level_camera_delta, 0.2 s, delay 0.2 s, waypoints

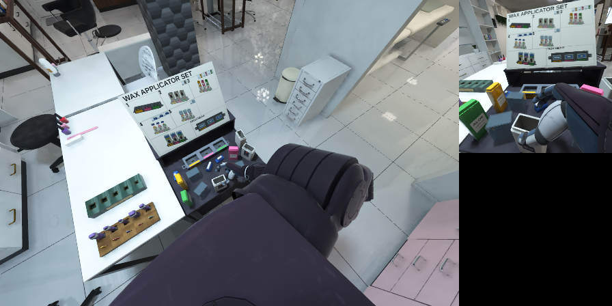R -39 661 243, -66 69 -30, -41 0 91, 57, tips 13 5 105, 20 74 106, 5 74 105, -8 33 56, -18 32 50. Base. Head -44 61. Camera 784, 0 87 48, 100 0 0

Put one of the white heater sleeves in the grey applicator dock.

R500525500501500499492t500503500i500499500m500498500r500500500l500500500 B500500500 E503499
